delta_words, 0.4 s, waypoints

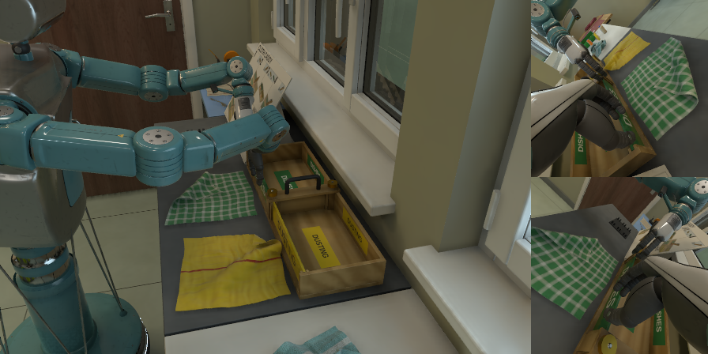R -35 622 1049, 0 100 1, -22 -1 98, 34, tips 15 22 124, 21 72 125, 4 72 125. L -79 622 1251, 0 100 0, -21 0 98, 35, tips 15 -22 124, 21 -72 125, 4 -71 125. Base. Camera 735, -1 51 86, 100 2 0

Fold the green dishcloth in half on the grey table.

R left 22 down 59 near 6 tipaway 0 open 1t500500500i500499500m500500500 L left 17 down 60 near 9 ccw 2 open 1t500500500i500500500m500500500 B500500500
